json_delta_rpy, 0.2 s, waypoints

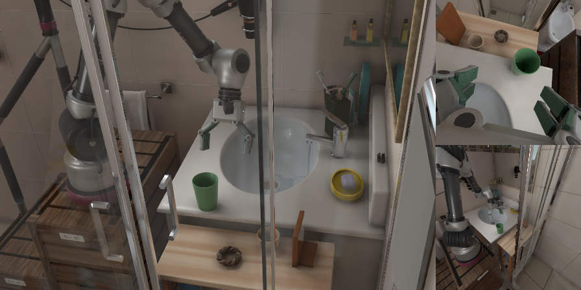R 610 31 132, -2 -47 -88, -100 7 -1, 112. Camera 925 -1038 878, -25 80 -54, 96 25 -7

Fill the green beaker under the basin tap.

{"arm": {"position": {"x": -24.4, "y": -25.5, "z": -2.3}, "rotation": {"roll": -3.6, "pitch": 1.4, "yaw": -5.0}}}
